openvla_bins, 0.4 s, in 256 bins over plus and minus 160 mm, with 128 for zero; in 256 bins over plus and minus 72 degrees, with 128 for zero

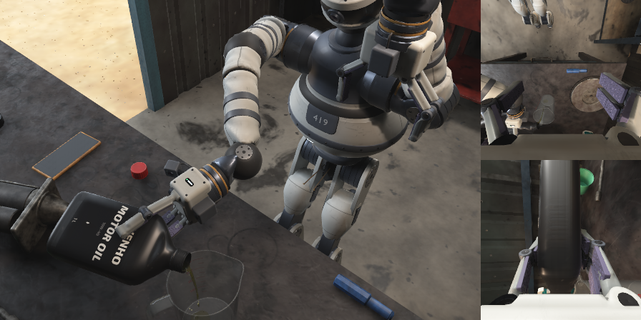R -173 127 732, -77 55 -33, 8 59 80, 57. L 216 -69 703, 1 71 70, 75 46 -47, 120. Camera 793, -1 -71 -70

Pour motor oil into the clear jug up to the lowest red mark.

128 128 127 128 128 128 101 128 128 128 128 128 128 255
